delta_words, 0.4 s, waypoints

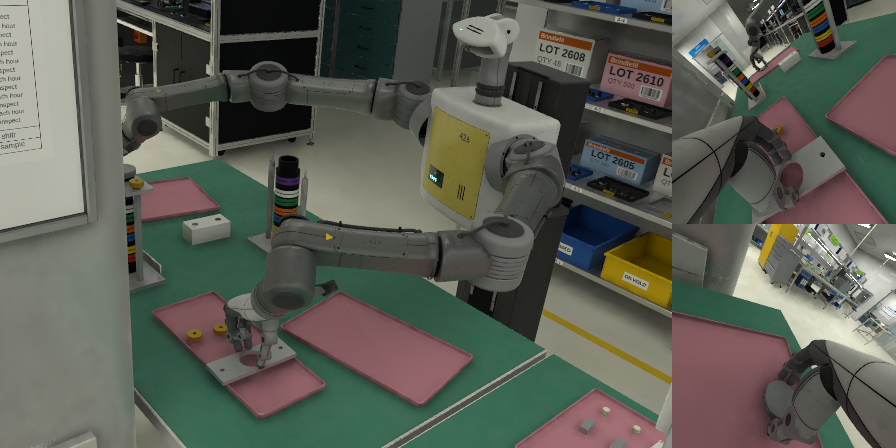R -533 733 1617, 0 100 0, -100 0 7, 58, tips 13 14 134, 26 88 135, 7 88 136, -11 43 72. L -80 721 977, 0 100 0, 65 0 -76, 40, tips 14 -23 134, 26 -78 135, 7 -81 135, -11 -46 60. Base. Camera 755, 4 43 90, 100 -9 0

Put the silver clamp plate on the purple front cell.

R right 0 open 1t500500500i500500500m500500500r501500500 L down 1 tipaway 0 open 23t498513500i500486500m500489500r500503509 B500500500
